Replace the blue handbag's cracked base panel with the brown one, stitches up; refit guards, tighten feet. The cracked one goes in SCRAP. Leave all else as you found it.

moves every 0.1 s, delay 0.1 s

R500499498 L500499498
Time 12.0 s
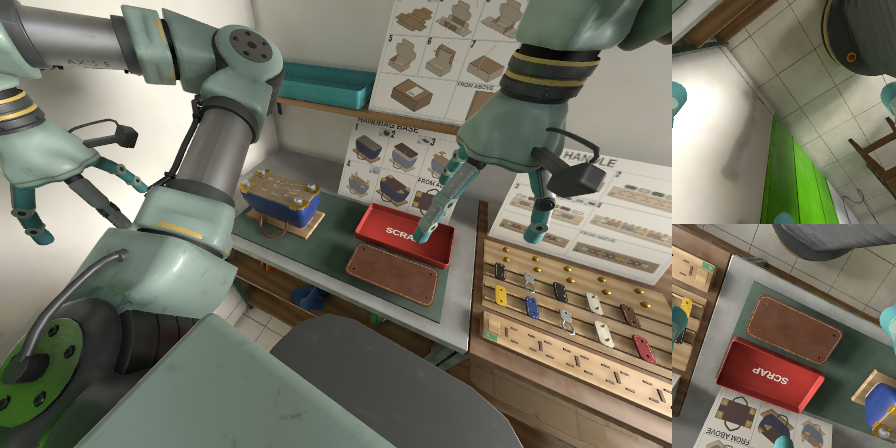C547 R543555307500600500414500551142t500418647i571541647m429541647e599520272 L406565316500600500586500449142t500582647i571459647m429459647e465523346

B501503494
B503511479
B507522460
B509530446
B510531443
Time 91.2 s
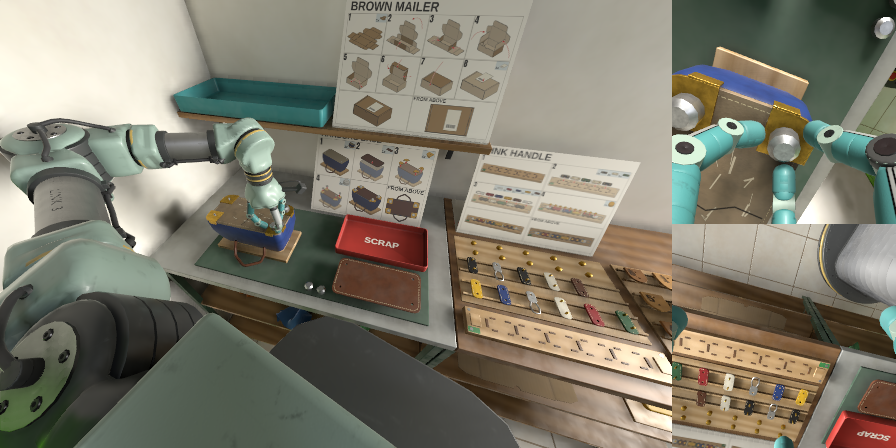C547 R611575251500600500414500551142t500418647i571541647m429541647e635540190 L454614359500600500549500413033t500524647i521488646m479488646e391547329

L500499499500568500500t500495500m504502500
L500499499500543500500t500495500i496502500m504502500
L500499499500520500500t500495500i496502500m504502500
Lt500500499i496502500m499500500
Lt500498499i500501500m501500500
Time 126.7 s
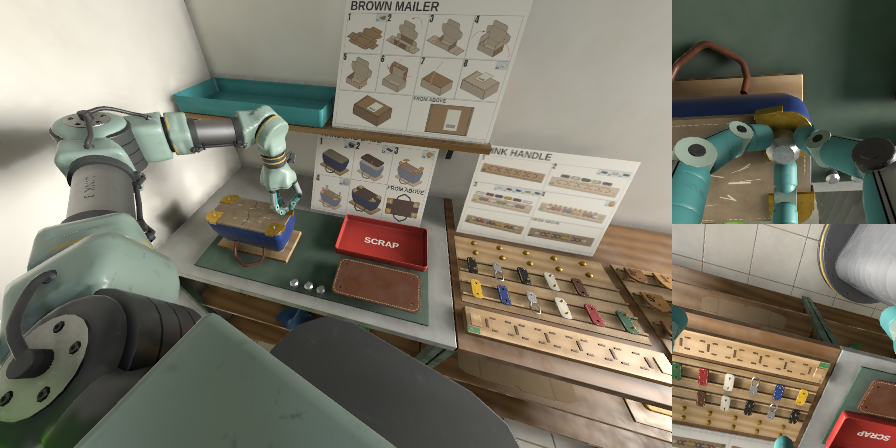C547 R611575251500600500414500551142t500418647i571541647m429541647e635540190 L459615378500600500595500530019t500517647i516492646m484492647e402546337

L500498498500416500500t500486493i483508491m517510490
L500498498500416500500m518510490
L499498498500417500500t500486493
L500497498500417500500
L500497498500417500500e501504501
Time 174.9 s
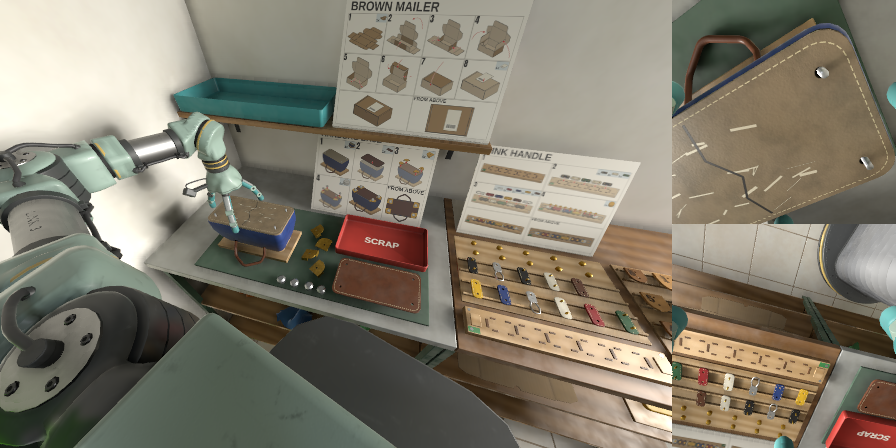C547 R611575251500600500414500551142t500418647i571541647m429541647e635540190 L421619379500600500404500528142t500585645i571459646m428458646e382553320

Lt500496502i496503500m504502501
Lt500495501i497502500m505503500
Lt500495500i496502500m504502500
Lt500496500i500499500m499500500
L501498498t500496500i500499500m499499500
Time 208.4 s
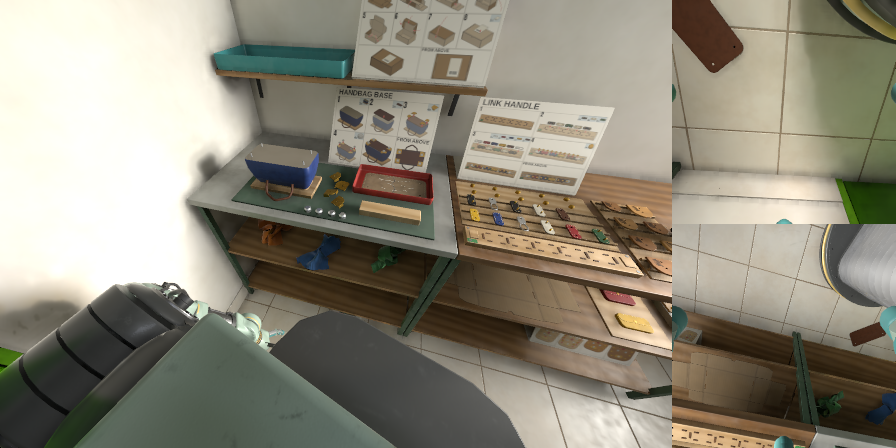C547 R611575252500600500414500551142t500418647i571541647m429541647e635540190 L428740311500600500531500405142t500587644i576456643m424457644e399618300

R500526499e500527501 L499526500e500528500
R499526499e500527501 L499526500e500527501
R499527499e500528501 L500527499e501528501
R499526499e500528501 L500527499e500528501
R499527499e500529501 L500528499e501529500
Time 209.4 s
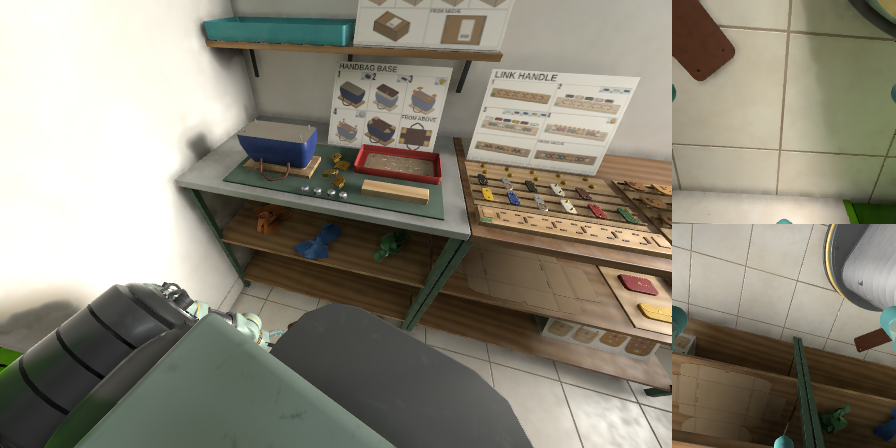C547 R611575252500600500414500551142t500418647i571541647m429541647e635540190 L429740311500600500531500405142t500587644i576456643m424457644e399618300

R499526499e500528501 L500526500e500528501
R499526499e500528501 L499526499e499527501
R499527499e500529501 L499528499e500529501
R500529499e500530501 L500529500e501530500
R500528499e500529501 L500528500e501530500
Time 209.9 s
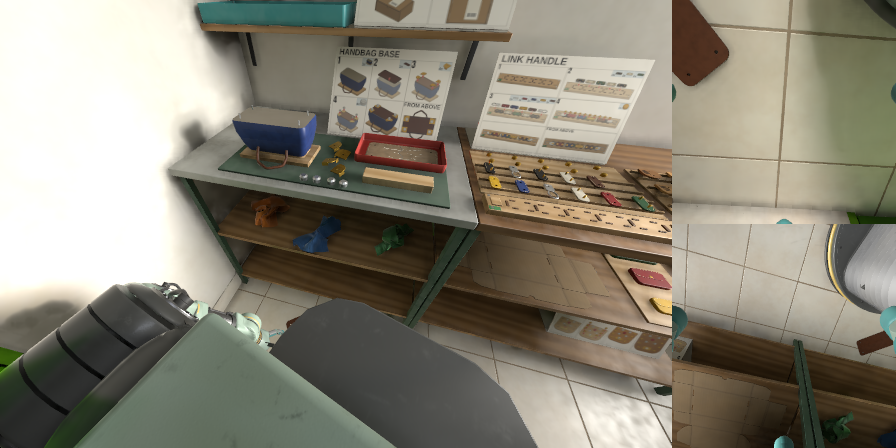C547 R611575252500600500414500551142t500418647i571541647m429541647e635540191 L428740311500600500531500405142t500587644i576456643m424457644e399617301

R500527499e500528501 L500527500e500528500
R499526499e500528501 L500527499e500528500
R499527499e500528501 L500527500e500528501
R499527499e500529501 L500527500e500529501
R499528500e500529501 L500528500e500529501
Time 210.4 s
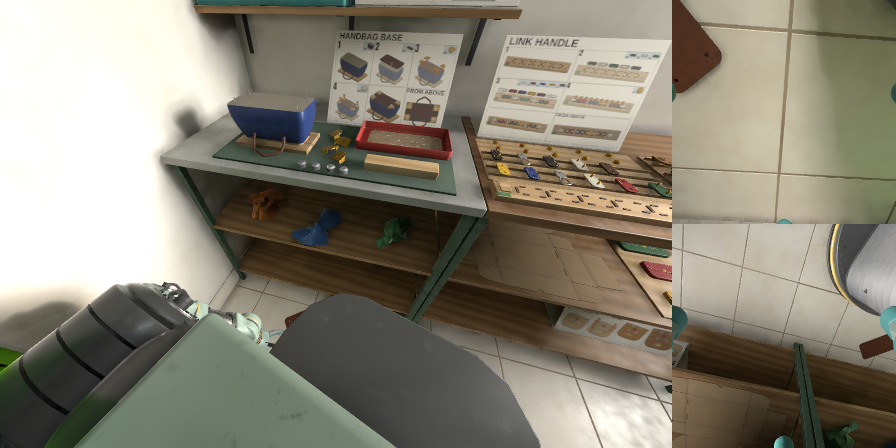C547 R611575252500600500414500551142t500418647i571541647m429541647e635540190 L429740311500600500531500405142t500587644i576456643m424457644e399618301

R500528500e500530501 L500528500e500530500
R500529500e500530501 L500529499e501530500
R500528499e500529501 L500528500e500529500
R499528499e500529501 L500529499e501530500
R499528499e500529501 L500528500e500529500
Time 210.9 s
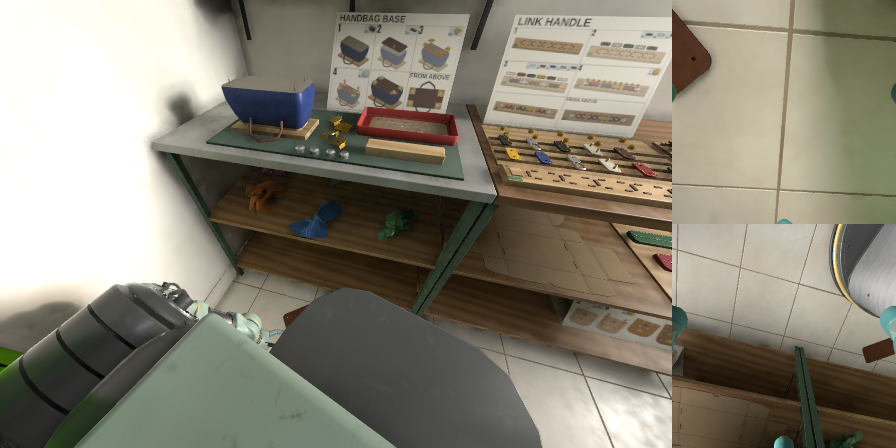C547 R611575252500600500414500551142t500418647i571541647m429541647e635541191 L429740311500600500531500405142t500587644i576456643m424457644e399619301

R499526499e500528501 L500526500e499528501
R499522499e500526502 L500522500e496525501
R500517499e500521502 L499517500e496520501
R500512499e500516502 L499512500e497515501
R500507500 L500507500e499509501
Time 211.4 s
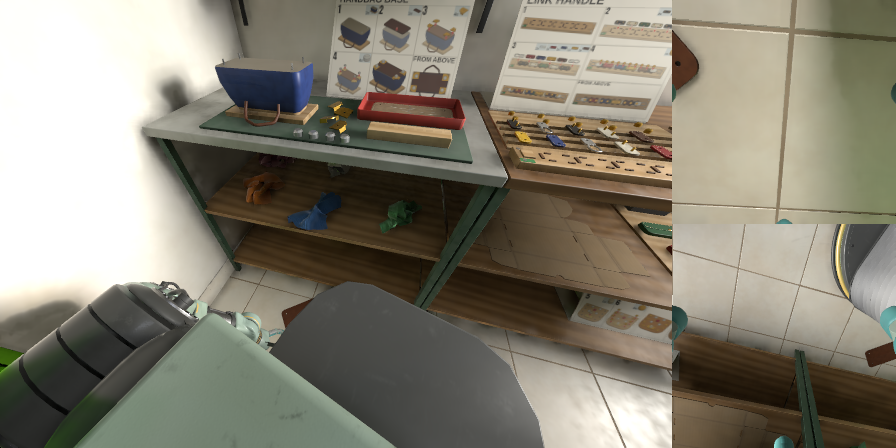C547 R611573252500600500414500551142t500418647i571541647m429541647e635540191 L429738311500600500531500405142t500587644i576456643m424457644e398617301

L500504500e501505501
Le501502500
R499500499
hold
hold
hold
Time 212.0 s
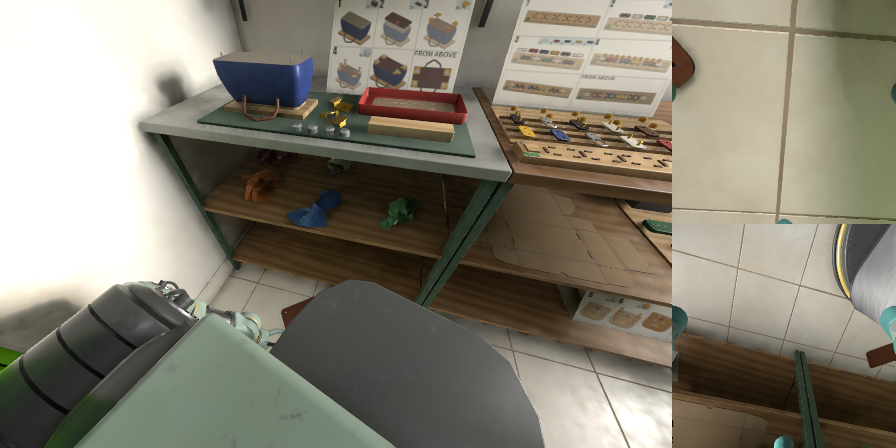C547 R611573252500600500414500551142t500418647i571541647m429541647e635539191 L429738311500600500531500405142t500587644i576456643m424457644e398616301

B500501499
B504505491
B510513475
B518523456
B525531442
B530536433
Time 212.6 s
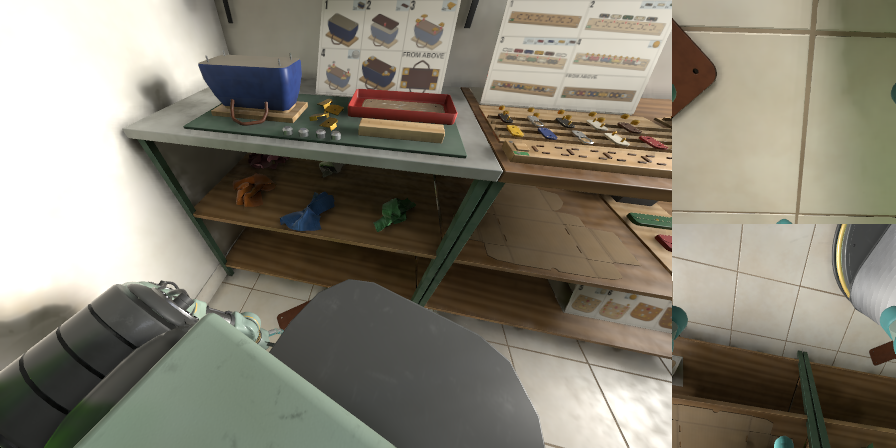C546 R611573252500600500414500551142t500418647i571541647m429541647e633539191 L428738312500600501531501405142t500587644i576456643m424457644e399616306

B531538430
B529536432
B525531440
B519524453
B512515471
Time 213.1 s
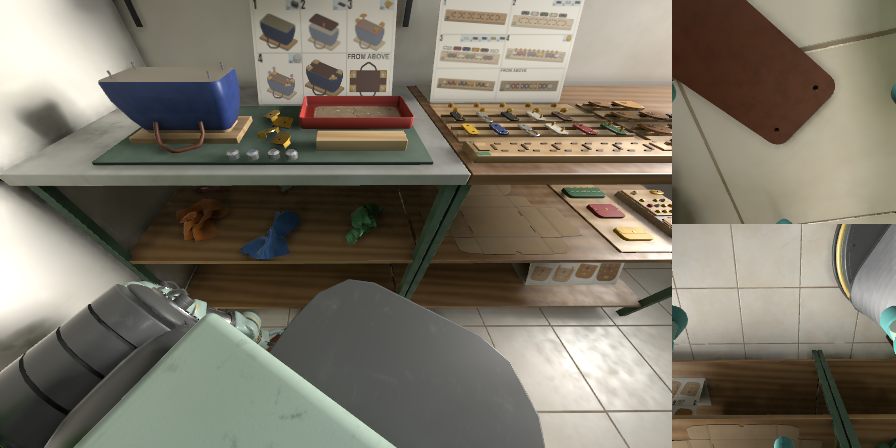C547 R611573252500600500414500551142t500418647i571541647m429541647e635539190 L429738311500600500531500405142t500587644i576456643m424457644e399616300

hold
hold
hold
hold
hold
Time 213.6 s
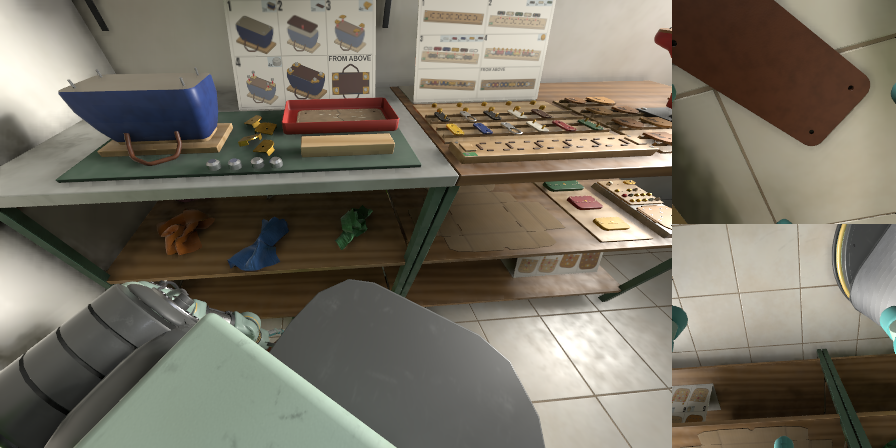C547 R611573252500600500414500551142t500418647i571541647m429541647e635539191 L428738311500600500531500405142t500587644i576456643m424457644e398616301

hold
hold
hold
L508504504500501500500
L516510509500502500500
L528518515500503500500
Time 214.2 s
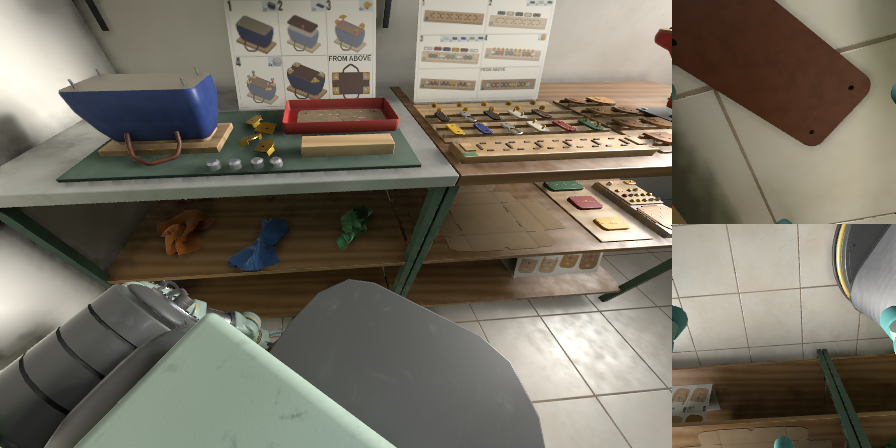C547 R611573252500600500414500551142t500418647i571541647m429541647e635539191 L429738311500600500531500405142t500587644i576456643m424457644e399617301

L535524519500504500500
L540528523500505500500
L541532523500505500500
L536536520500505500500
L528538515500505500500
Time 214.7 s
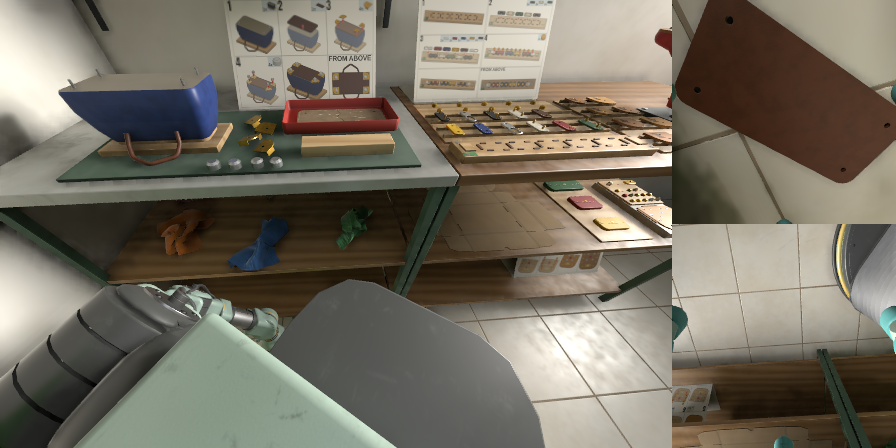C547 R611573252500600500414500551142t500418647i571541647m429541647e635539191 L442748318500600500526500403142t500587644i576456643m424457644e414626303

L517535510
L508528506t500496502i495502502m504502502
L502518503t500495503i495503503m505502503
L500510501
L499505500t500497501i497502501m504502501
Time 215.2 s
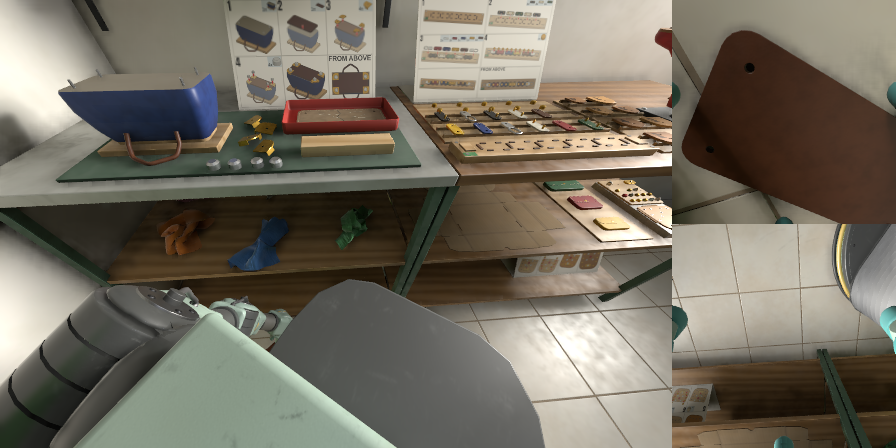C547 R611573252500600500414500551142t500418647i571541647m429541647e635539191 L449761322500600499522499402142t500584645i573458645m427458645e439636300

Lt500497501i497502501m504503501
Lt500497500i495503500m505503500
Lt500497500i495503500m504503500
Lt500496500i496502500m504502500
Lt500496500i495502500m504502500
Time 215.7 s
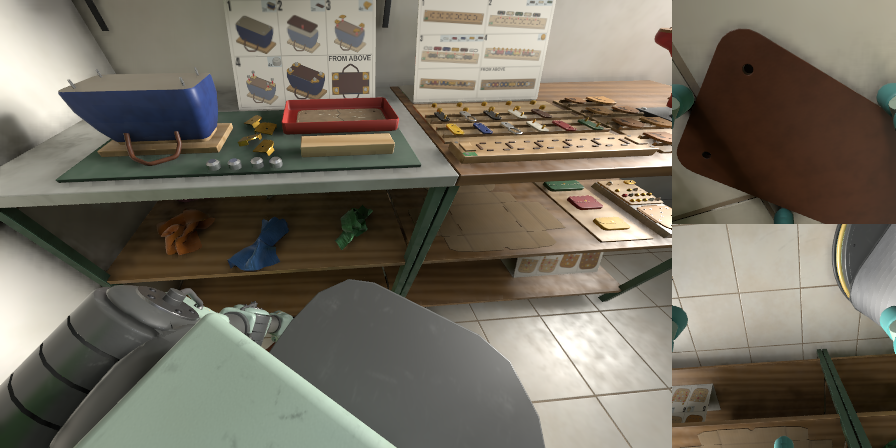C547 R611573252500600500414500551142t500418647i571541647m429541647e635539191 L449762323500600500522500402135t500577647i565462646m435462647e444638298

Lt500496500i495503500m502501500
Lt500499500i496502501m503502501
Lt500496502i493505503m508505503
Lt500495502
L500500499t500498501i497502501m504502501
Lt500500499i500499499m499499499
L498501497500501500500t500502499i502498499m497498499
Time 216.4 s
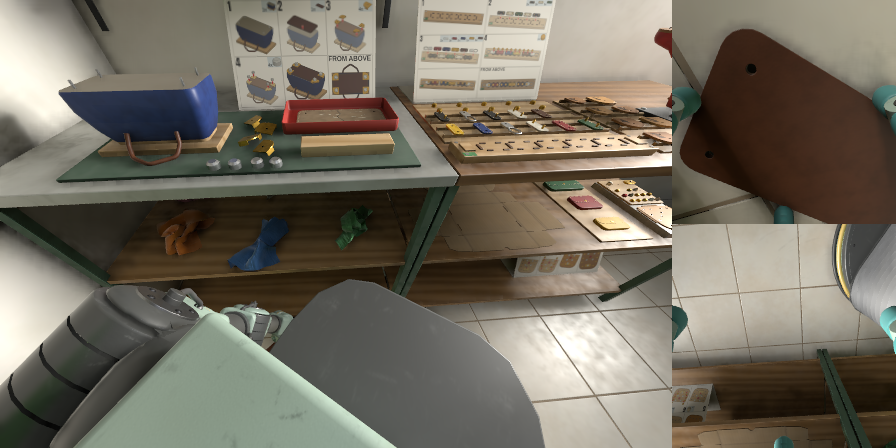C547 R611573252500600500414500551142t500418647i571541647m429541647e635539191 L449762323500600500522500402133t500577647i564464647m436463647e444638298

L493501492500502500500
L487500486500504500500
L481499480500506500500
L476499475500508500500
L473499471500510500500
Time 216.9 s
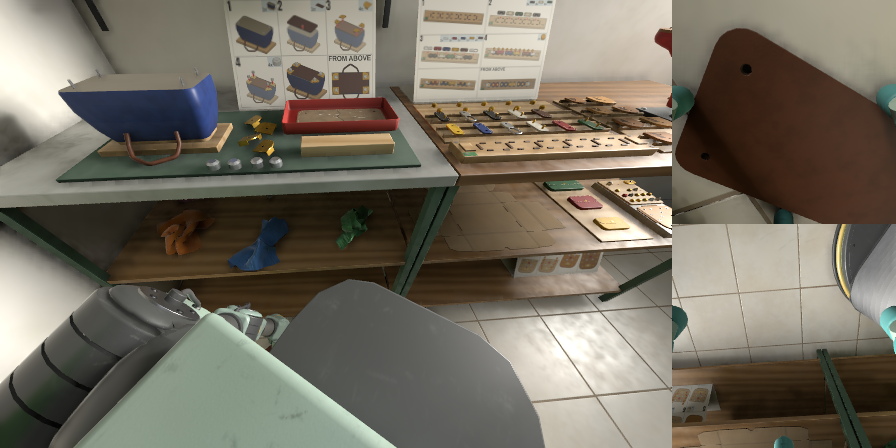C547 R611573252500600500414500551142t500418647i571541647m429541647e635539191 L445763319500600500517500402139t500579646i566461646m434461646e440637297

L471499469500510500500
L470499468500511500500i498501500e468494493
L469499468500510500500t500500501e471494491
L469499468500511499500
L469499468500510499500i499501501
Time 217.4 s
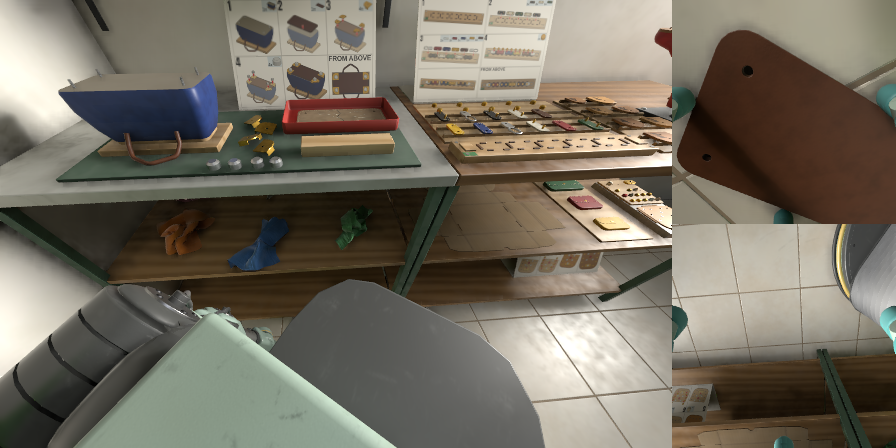C547 R611573252500600500414500551142t500418647i571541647m429541647e635539191 L434763307499600500504500400138t500579647i565462646m434461646e426635294

L469499468500511500500i499501501
L469499468500511500500i500501501
L469499468500511500500
L470499469500511500500
L469499469500510500500t500500499i499501500
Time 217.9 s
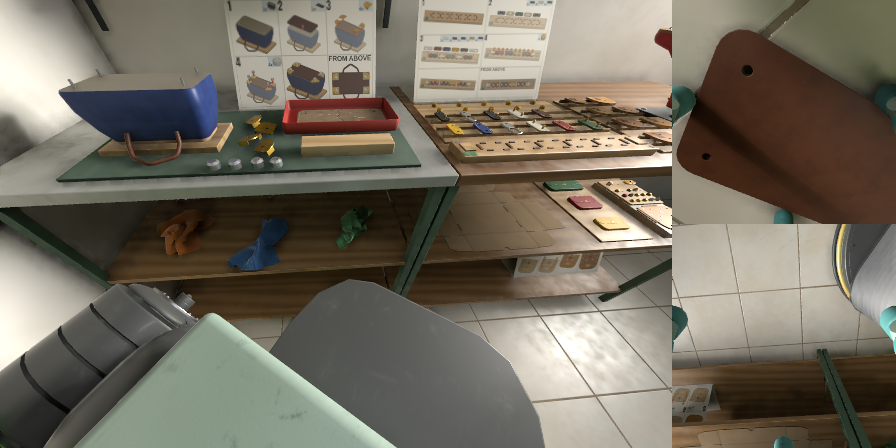C547 R611573252500600500414500551142t500418647i571541647m429541647e635539191 L420762293500600500487500401138t500579647i566462646m434461646e415634286

L469499469500510500500
L469499469500510500500
L470499469500511500500t500498500
L470500469500511500500
L470500468500511500500
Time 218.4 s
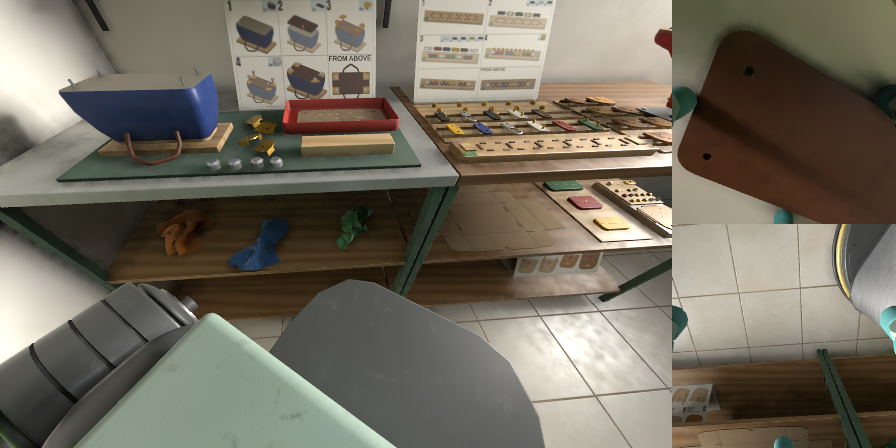C547 R611573252500600500414500551142t500418647i571541647m429541647e635539191 L409762283500600500475500403137t500577646i566462646m434461646e411633280

L470500468500511500500i499500500
L470499469500510500500
L471499470500510500500
L474499473500509500500
L478499478500508500500
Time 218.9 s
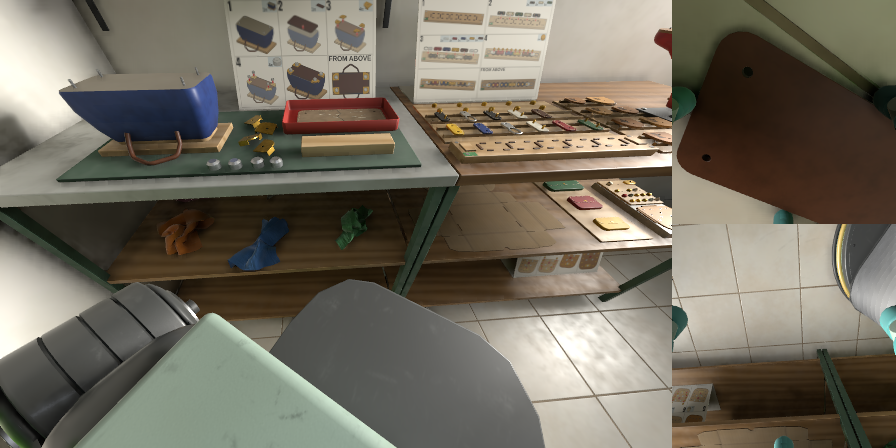C547 R611573252500600500414500551142t500418647i571541647m429541647e635539191 L396762270500600500460500408137t500577646i565462646m433461646e410635269

L484500483
hold
hold
Li500500501
L500499500
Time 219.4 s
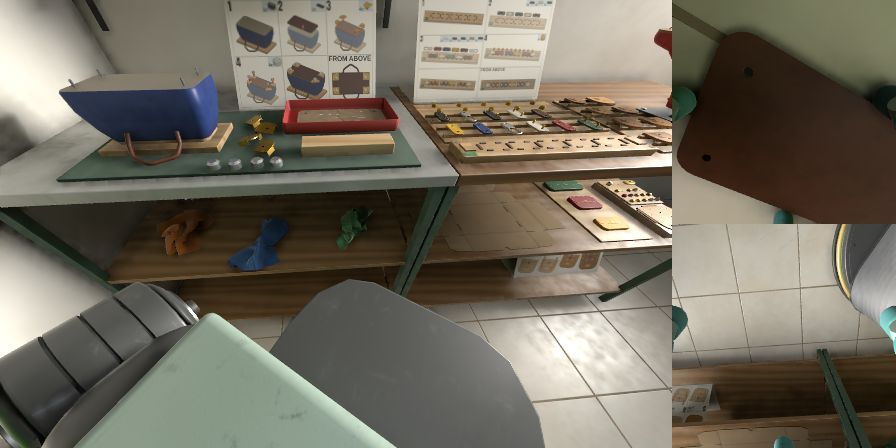C547 R611573252500600500414500551142t500418647i571541647m429541647e635539191 L392762266500600500456500410137t500577646i566462646m433461646e415637265

hold
Li500501500
hold
Li500500499
B499501500
B495507500
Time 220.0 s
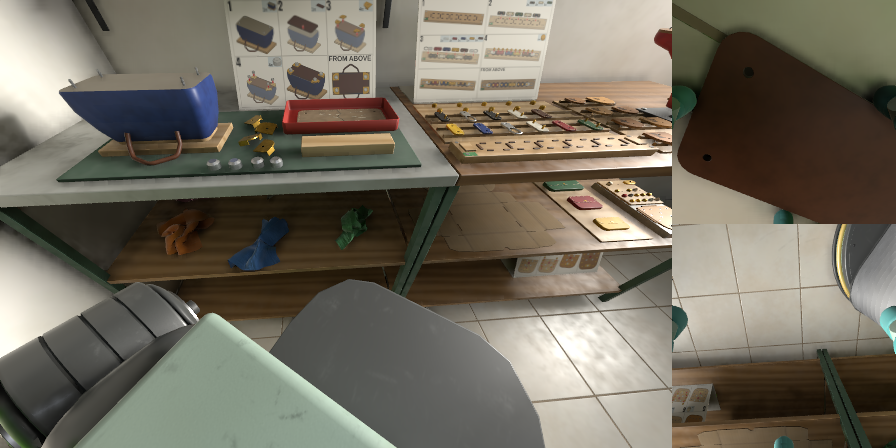C547 R611573252500600500414500551142t500418647i571541647m429541647e635539191 L392762266500600500456500410137t500577646i566462646m433461646e414637266

B488518500
B483525500
B484523500
Li499501501 B492512500
hold
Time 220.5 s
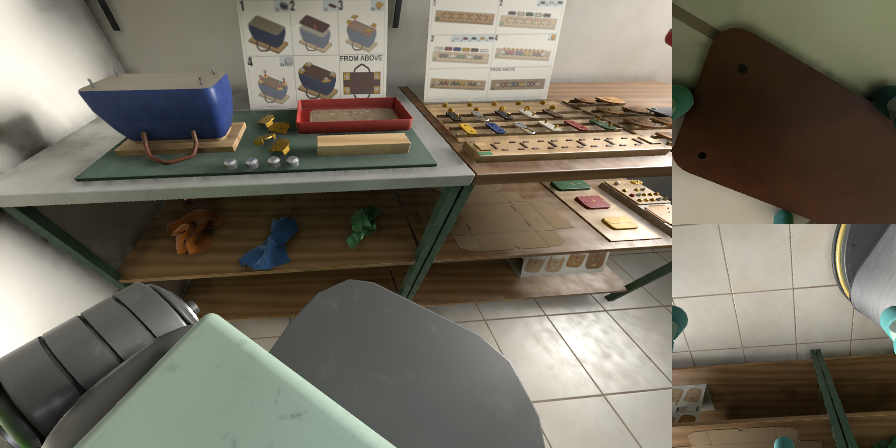C547 R611572252501600500414500551142t500418647i571541647m429541647e636539191 L393763266500600500456500410139t500577646i568461645m433461646e414637266

Li497502502
L501499500500501499500i496502501
Li499500500
Li501499500
hold
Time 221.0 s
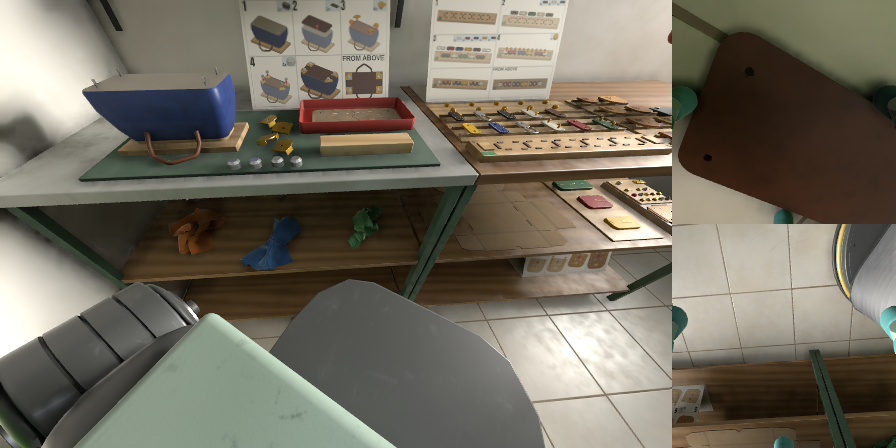C547 R611573252500600500414500551142t500418647i571541647m429541647e635539191 L392762266500600500456500410136t500577646i565462646m433461646e414637265

hold
L500498496500500504500
L502495497499500508500
L503492499499500512500
L505489503498500515500
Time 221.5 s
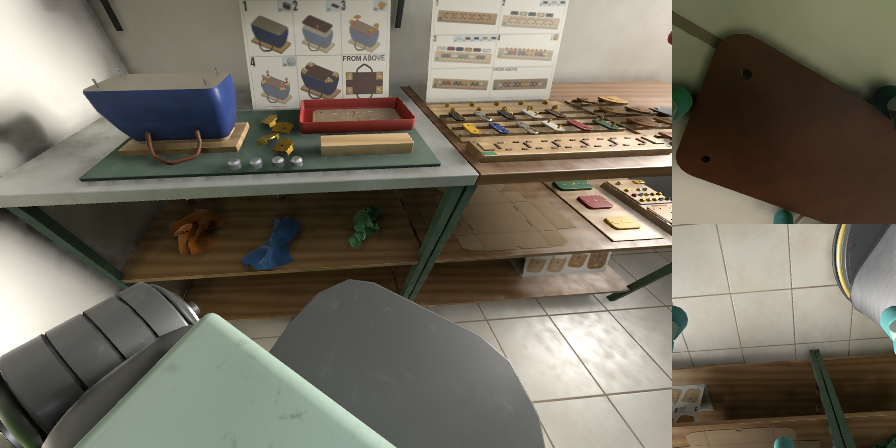C547 R611573252500600500414500551142t500418647i571541647m429541647e635539191 L392762264495600500456498410138t500577646i567460646m433461646e411635265

L505488504499501517500i500503500
L502490505500500514500
hold
Li501500500
L500499500500500501500t500497500i497501500m503502500
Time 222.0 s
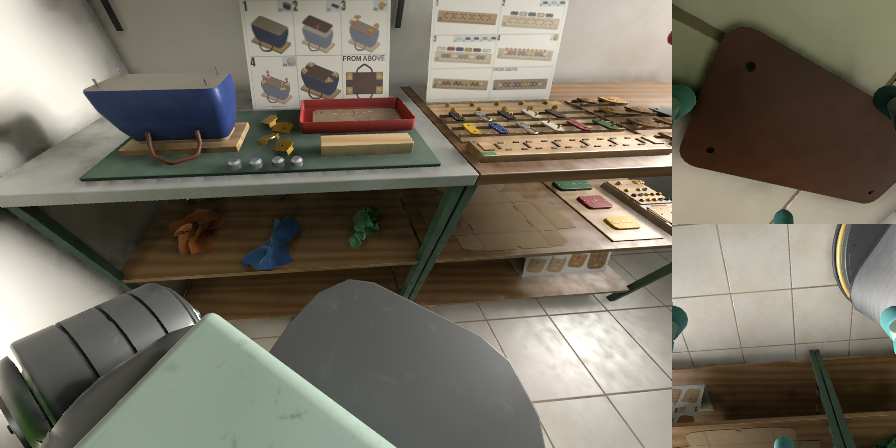C547 R611573252500600500414500551142t500418647i571541647m429541647e635539191 L393758266478598499457489410137t500577646i566463646m433461646e404631259

L501500499t500496501i493503502m506504502
Lt500497500i497501500m502502500
Lt500498501i495503502m504503502
Lt500496501i494504502m506503501
Lt500495501i492505502m507504502
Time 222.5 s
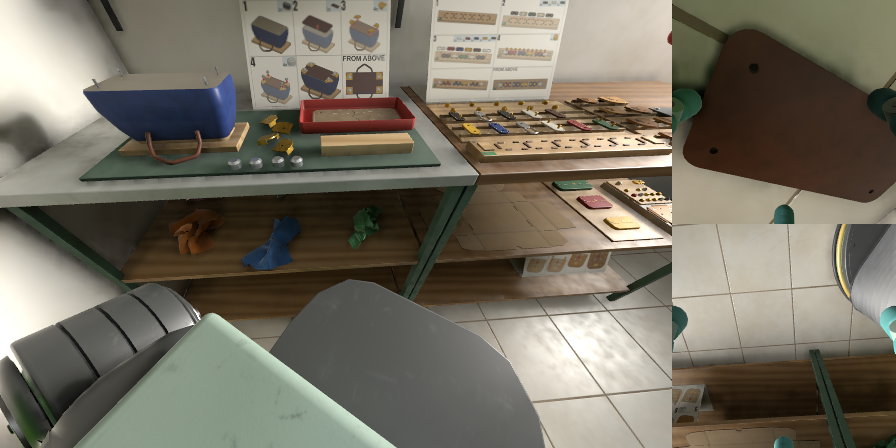C547 R611573252500600500414500551142t500418647i571541647m429541647e635539191 L393758266478598499457489410126t500572647i562465647m440465648e404631258

Lm506503501
Lt500497500i493504501m504503500
Lt500497500i495503500m503502500
Li496502500
L500501500t500496500i495503500m503502500
